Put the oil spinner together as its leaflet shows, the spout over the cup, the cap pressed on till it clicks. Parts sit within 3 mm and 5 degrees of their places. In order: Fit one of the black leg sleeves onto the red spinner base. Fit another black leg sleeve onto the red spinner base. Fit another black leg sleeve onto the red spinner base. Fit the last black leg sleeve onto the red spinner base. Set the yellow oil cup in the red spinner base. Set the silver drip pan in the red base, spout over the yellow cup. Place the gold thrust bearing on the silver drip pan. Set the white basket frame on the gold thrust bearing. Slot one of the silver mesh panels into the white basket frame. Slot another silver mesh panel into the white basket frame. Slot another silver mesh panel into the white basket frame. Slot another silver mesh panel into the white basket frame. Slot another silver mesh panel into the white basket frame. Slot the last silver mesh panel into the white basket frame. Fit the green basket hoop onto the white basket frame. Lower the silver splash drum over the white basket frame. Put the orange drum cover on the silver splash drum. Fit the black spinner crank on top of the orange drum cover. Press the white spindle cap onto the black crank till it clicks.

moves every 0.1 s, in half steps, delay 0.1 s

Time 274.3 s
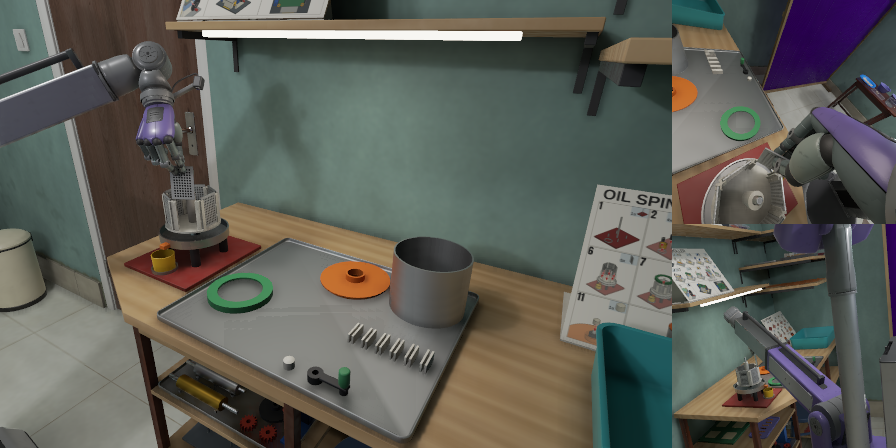C523 R417562463516597516508515401000t514538622i521551620m504553621r491531578l482532570e381519473

hold
R498498499499500496500
R496498499500500494500
R496498501501498492500
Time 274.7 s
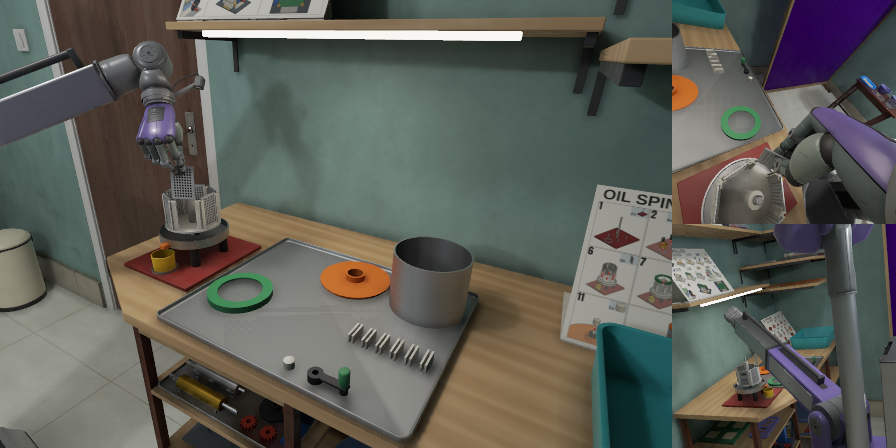C523 R417562463518597516509515401000t514538622i521551620m504553621r491531578l482532570e380519472

R496498501501498492500
R498498499500500494500
hold
R498498499
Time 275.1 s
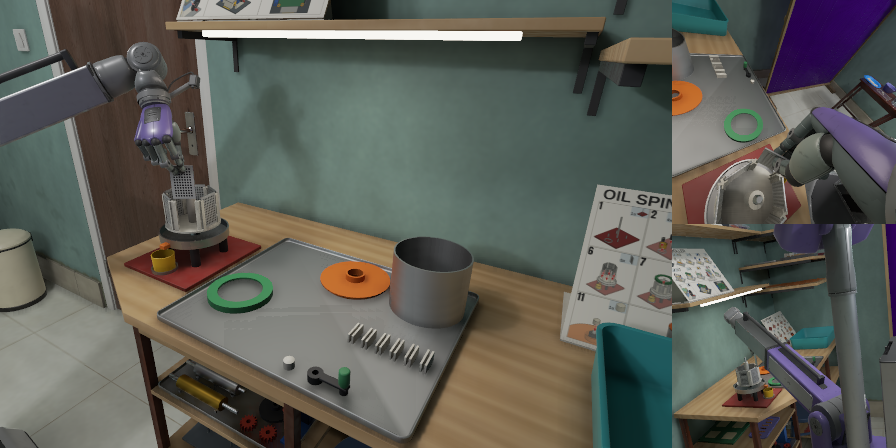C523 R417562463522596516510514402000t514538622i521551620m504553621r491531578l482532570e378519472

hold
hold
R498500499
R499502497
R499506497
